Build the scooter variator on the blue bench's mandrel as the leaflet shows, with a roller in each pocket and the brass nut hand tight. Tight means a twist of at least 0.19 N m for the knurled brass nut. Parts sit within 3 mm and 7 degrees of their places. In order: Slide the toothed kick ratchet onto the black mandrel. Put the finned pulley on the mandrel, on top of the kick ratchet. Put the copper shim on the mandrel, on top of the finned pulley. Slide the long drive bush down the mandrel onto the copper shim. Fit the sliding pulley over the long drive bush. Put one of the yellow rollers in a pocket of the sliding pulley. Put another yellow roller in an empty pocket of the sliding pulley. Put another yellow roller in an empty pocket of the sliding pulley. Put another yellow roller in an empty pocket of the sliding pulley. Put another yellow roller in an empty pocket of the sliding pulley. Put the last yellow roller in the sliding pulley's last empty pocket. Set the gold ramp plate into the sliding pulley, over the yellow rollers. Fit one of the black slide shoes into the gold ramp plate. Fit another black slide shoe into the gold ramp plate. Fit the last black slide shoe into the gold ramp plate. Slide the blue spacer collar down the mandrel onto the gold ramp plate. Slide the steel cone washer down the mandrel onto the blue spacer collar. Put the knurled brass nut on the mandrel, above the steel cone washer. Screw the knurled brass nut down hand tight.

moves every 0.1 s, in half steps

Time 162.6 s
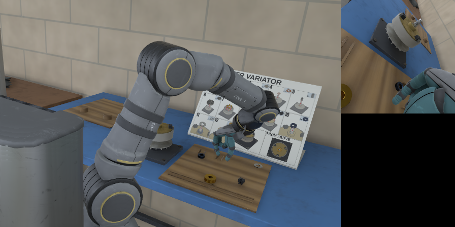C519 R551596441509599508438499578013t513521604i513558605m505537562e503524380

R595534424484462516500
R575528439485470512500
R549518461489480507500
hold
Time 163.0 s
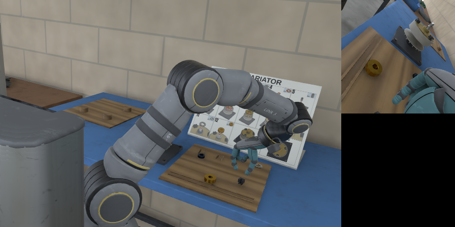C519 R563600431501600501425500566013t513521604i513558605m505537562e517532383

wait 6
R499498502
hold
hold
R499514502
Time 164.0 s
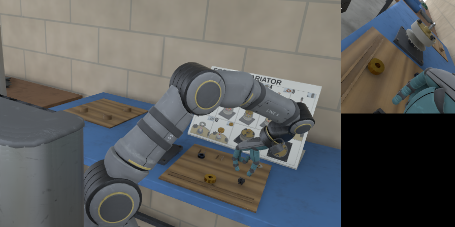C519 R565601430500600500424500565013t513521604i513558605m505537562e519533384

R500530500
R500540500
R500540500
R500528500
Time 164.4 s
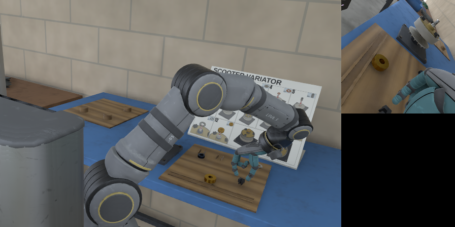C519 R565605430500600500424500565013t513521604i513558605m505537562e520534384

hold
hold
R500502500
hold
hold
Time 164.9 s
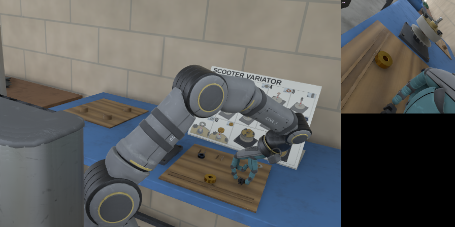C519 R564608430500600500424500565013t513521604i513558605m505537562e520534384

Rt500502500i500498500
Rt500504500i500496500
Ri500496500
Rt500504500i500496500
Rt499503500i500495500
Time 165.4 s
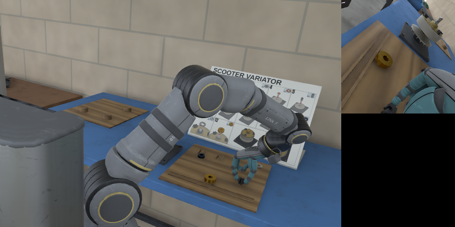C519 R564608430500600500424500565008t513525604i513554605m505537562e520534384

Rt499503500
Rt499500500i500498500
Rt501505498i501495498m500500499
Rt501510497i501491497m500500497
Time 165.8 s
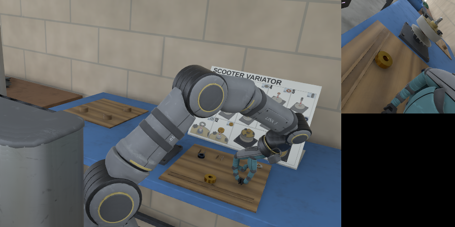C519 R564608430500600500424500565006t513526604i513552606m505537562e520534384

Rt502514496i502488496
R499496502
R497474503i502488495m500500497
R491450508502504501500
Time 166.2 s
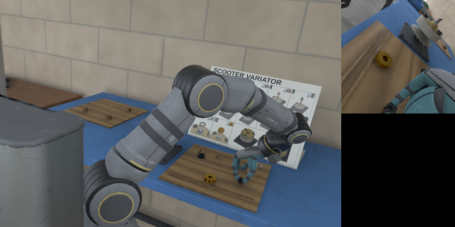C519 R564607430500600500424500565004t513528604i514551605m505537559e520534384

R477440518502516501500i501487495
R463442530500530500500m500500497
R447450539499542502500
R438456547499550502500
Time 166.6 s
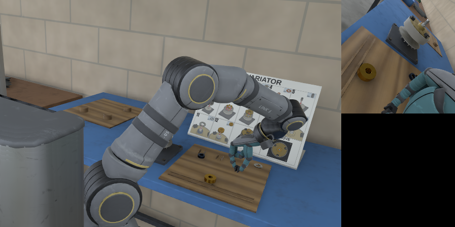C519 R560599434500600500432500573004t513527604i513551605m505537556e514529383

R434460548499552502500i502488496m501500498
R433462549500554500500
R433462549500554500500
R432462551502554501500m500501498
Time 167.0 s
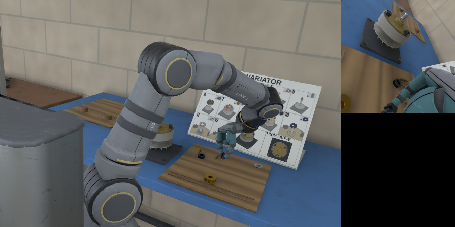C519 R550593441500600500454500589004t513527604i513551605m506537554e502523380

R432462551502554501500
R432464551502552501500
R432464551500552500500
R432466551500552500500
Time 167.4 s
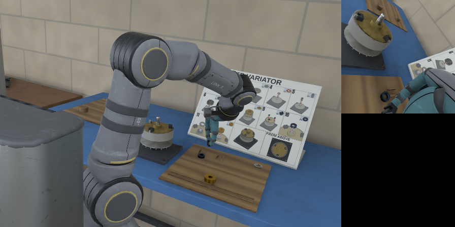C519 R540587449500600500480500598005t513527604i513551605m506538552e490520375

R432468551500554500500
R432470551500554500500
R430472553502554501500
R429472554502552501500
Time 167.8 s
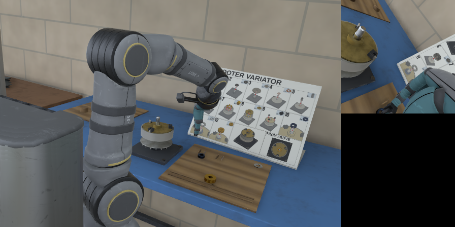C519 R530583456500600500508500600005t513527604i513551605m506538552e482519371

R427474554502552501500
R427476556502552501500
R427478556502554501500
R427480556500554500500
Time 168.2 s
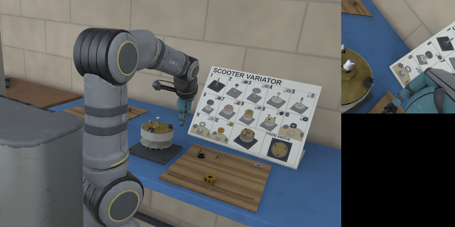C519 R519579464500600500534500594005t513527604i513551605m506538552e478519370

R427482556500554500500
R429484556500554500500
R429484556502554501500
R429484556503554499500
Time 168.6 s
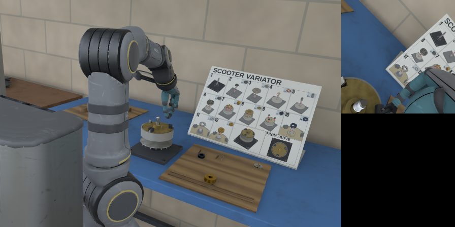C519 R509577471500600499556501583005t513527604i513551605m506538552e479519374

R431484555504554499500e565512566
R439490551504552499500
R450508542504542499500
R464526532503530499500
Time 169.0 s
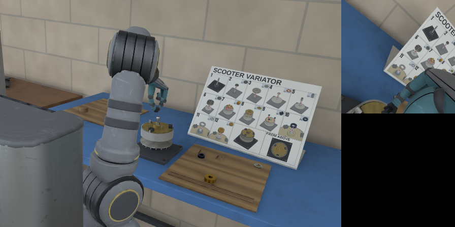C519 R497576480500600500578501563005t513527604i513551605m506538552e489521384

R477546520503518499500
R489552509
R497542503
hold
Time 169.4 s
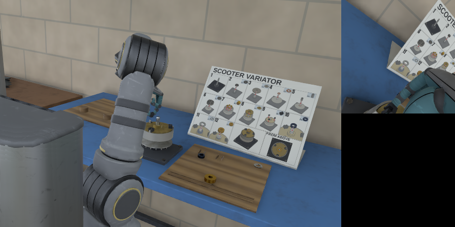C519 R494582483500600501582499557005t513527604i513551605m506538552e491523390

hold
R500504500499500502500
hold
hold
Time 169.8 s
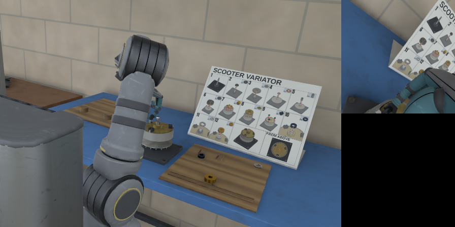C519 R494584483500600500582500557005t513527604i513551605m506538552e492524390

R503502499500500500500
R501506498501502498500
R501510498
R501514498
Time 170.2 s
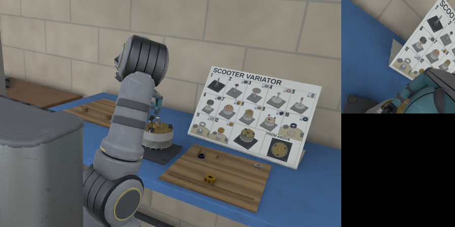C519 R494585483500600501583499556005t513527604i513551605m506538552e492524390

R503512499
hold
hold
hold
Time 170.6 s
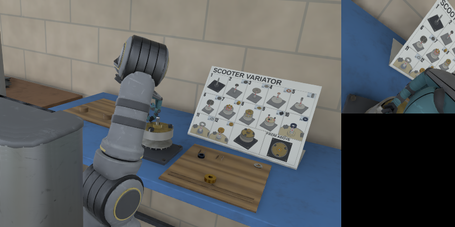C519 R494586482501600501583499556004t513527604i513551605m506538552e492524390

R502496501
R502490501
hold
hold
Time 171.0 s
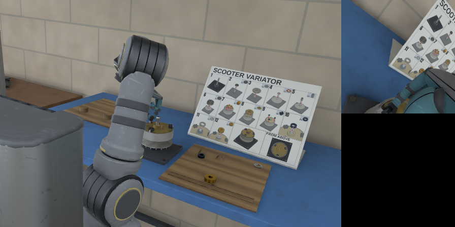C519 R494585483501600501583499556005t513527604i513551605m506538552e492524390

R503496499
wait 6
R503500499
hold
hold
hold
